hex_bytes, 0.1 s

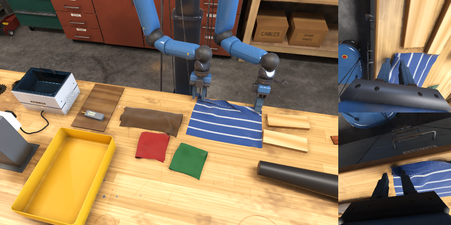R 110 891 809, -7 96 -27, 97 0 -25, 34. L 384 892 730, -9 92 -38, -23 -39 -89, 26. Camera 1799, -3 78 62, 100 4 0

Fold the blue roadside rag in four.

7D27FD7888078057EE95B7E28527338A9807804AEA
